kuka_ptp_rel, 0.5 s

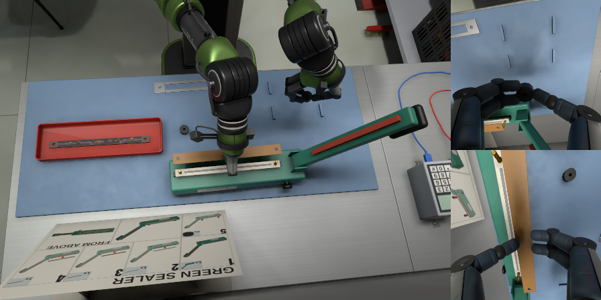R joints -22 21 82 -14 -66 -158, 629 -29 978, -1 0 -100, -100 -2 1, 16, tips 0 -18 129, 12 15 131, -12 15 131. L joints -15 10 103 -42 -108 -104, 514 176 1007, -1 0 -100, 23 97 -1, 16, tips 0 18 129, 12 -16 130, -12 -15 130. Torso joints 757. Base. Camera 877 -109 1756, -31 9 -95, 10 99 6

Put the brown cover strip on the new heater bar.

R: PTP_REL {A1 0.38, A2 2.09, A3 -3.53, A4 0.07, A5 1.50, A6 0.00}
R: GRIP(0.5)
L: PTP_REL {A1 -0.01, A2 -0.04, A3 0.07, A4 -0.01, A5 -0.01, A6 -0.01}
L: GRIP(0.7)
